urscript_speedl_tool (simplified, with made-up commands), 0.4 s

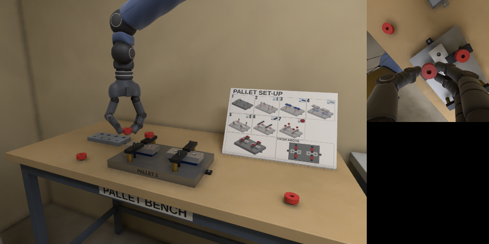R -206 238 789, -1 100 0, 88 1 47, 29, tips 0 -25 176, 15 25 178, -15 26 178. Base. Camera 1239, 0 26 97, 100 -1 0

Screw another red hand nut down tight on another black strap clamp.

speedl(in_tool([-0.066, 0.030, 0.032, -0.01, -0.01, -0.52]), a=5)
rq_move(232)
set_thumb([0.000, 0.000, 0.000])
set_index([0.000, 0.000, 0.000])
set_middle([0.000, 0.000, 0.000])
set_base([0.000, 0.000, 0.002])
